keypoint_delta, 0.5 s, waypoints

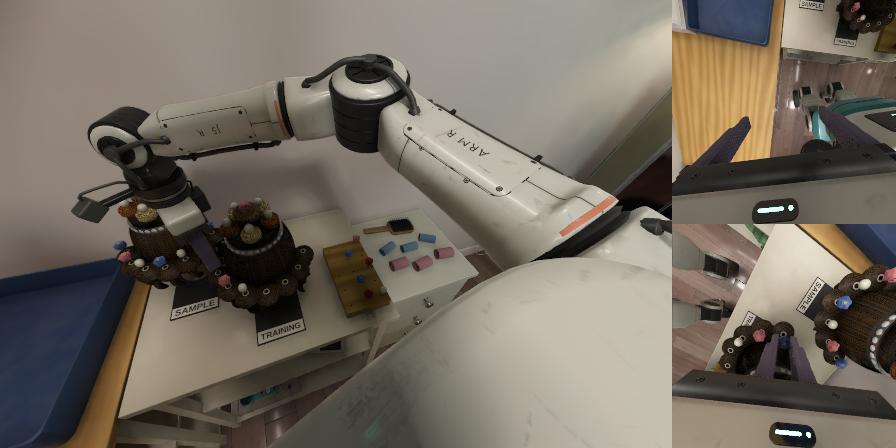R -262 387 282, 0 100 0, -68 0 73, 20. L -333 88 -140, 0 100 0, 83 0 56, 128. Base. Head -34 45. Camera 600, 0 71 71, 100 0 0

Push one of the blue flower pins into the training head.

R500523499487501514515501484 L500500500 B500500500
